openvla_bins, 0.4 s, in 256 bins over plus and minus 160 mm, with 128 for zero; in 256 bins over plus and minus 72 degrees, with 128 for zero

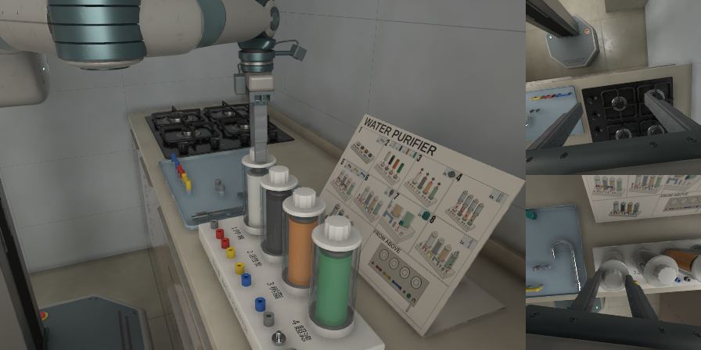R -9 -51 854, 1 91 40, 15 40 -91, 49. L -471 -542 1433, 1 91 40, -38 -37 85, 128. Base. Camera 532, -1 -91 -40

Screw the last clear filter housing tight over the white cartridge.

128 128 128 126 53 95 98 128 128 128 128 128 128 255 128 128 128
